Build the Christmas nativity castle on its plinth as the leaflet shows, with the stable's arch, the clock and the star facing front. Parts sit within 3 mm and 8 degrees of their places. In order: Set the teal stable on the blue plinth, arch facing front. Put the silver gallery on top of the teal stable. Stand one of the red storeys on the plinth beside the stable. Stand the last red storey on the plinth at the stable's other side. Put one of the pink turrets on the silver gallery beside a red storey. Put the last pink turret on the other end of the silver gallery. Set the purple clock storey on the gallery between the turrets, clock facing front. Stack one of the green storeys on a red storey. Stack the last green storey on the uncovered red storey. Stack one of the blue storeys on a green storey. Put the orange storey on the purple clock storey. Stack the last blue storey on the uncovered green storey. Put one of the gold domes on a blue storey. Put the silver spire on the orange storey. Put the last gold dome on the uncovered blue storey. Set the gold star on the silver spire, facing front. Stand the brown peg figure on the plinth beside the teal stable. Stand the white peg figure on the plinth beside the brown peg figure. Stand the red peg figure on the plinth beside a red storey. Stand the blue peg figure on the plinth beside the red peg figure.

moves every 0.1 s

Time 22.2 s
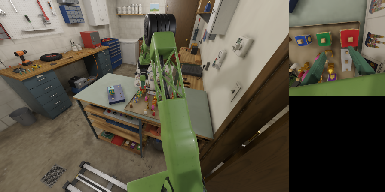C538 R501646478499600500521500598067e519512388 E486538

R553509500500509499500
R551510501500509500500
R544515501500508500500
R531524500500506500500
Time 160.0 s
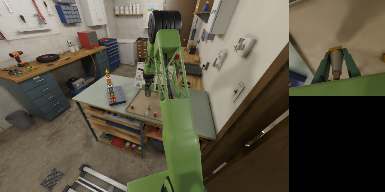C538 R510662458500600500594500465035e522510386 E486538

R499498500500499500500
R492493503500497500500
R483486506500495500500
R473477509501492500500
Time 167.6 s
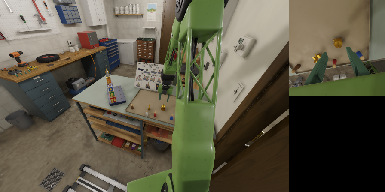C538 R544647422499600500594501466055e543488358 E486538

R502517500
R500508500
hold
hold
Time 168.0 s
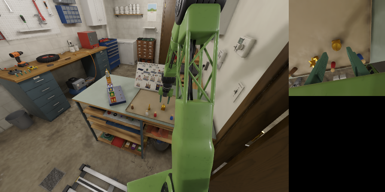C538 R544651422500600500594500466055e543490361 E486538

hold
hold
R500508500
R500516500
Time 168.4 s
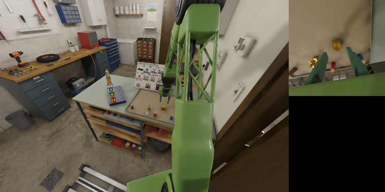C538 R544653422500600500594500466055e543490362 E486538

R500521501
R499520500
R499521500
R500522500
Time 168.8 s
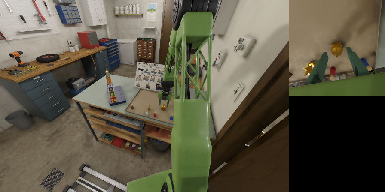C538 R544662422500600500594500466055e543495370 E486538

R501519500
R500515500
R500508500
R500503500
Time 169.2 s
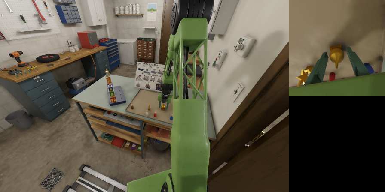C538 R544668422500600500594500466055e543499375 E486538

hold
R500500500500500500460
R500500500500500500460
R500500500500500500460
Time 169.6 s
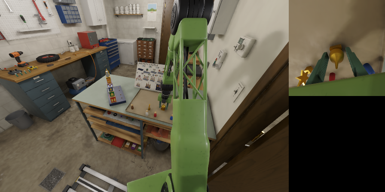C538 R544668422500600500594500466051e543499375 E486538

R500500500500500500460
R500500500500500500490
R500500500500500500490
R500499500500500500490
R500493500
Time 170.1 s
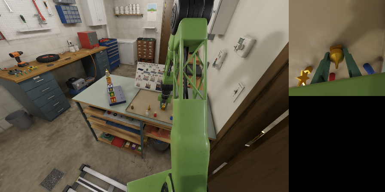C538 R544668422500600500594500466037e543499375 E486538

R500486500
R500477500
R500472500
R500472500
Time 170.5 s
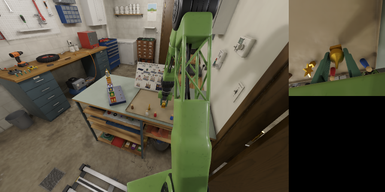C538 R544659422500600500594500466037e543494368 E486538

R500478500
R500488500
hold
hold
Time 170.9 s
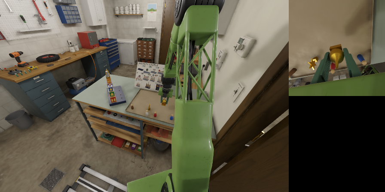C538 R544653422500600500594500466037e543491363 E486538

hold
R490496502500499500500
R480492504500497500500
R467487506500494500500
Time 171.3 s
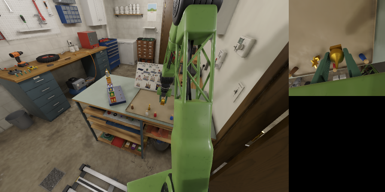C538 R540652423500600500595500468037e541490362 E486538

R458484508500493500500
R453482509500492500500
R452482509500492500500
R452482509500492500500
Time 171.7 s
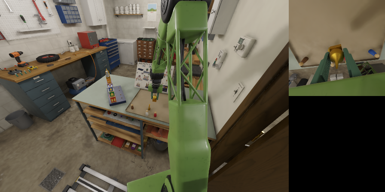C538 R521644426500600500598500479037e530488358 E486538

R451482509500491501500
R452482509500491501500
R452482509500492500500
R452482509500492500500
